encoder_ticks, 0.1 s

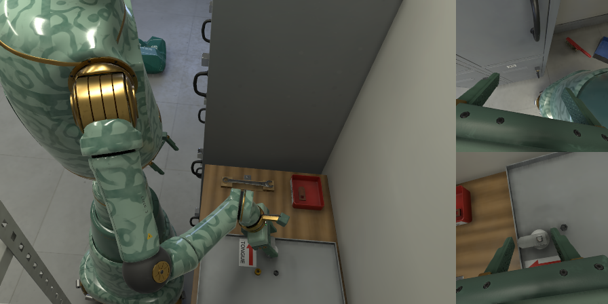R joints 2 47 -34 105 29 -70 -98, 402 -346 931, 52 -16 -84, -29 -96 0, 64. L joints -20 5 -12 55 -77 7 -134, 187 192 688, 54 -22 -81, -62 -76 -21, 110. Torso joints 532. Base. Camera 69 -761 1888, 23 60 -76, 96 -26 9
2075,2578,1657,3239,2375,1246,935,64,1821,2108,1914,2679,1167,2125,524,110,532,0,0,2048

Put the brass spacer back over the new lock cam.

2014,2634,1679,3298,2361,1261,970,64,1820,2108,1915,2680,1167,2125,524,110,532,0,0,2048
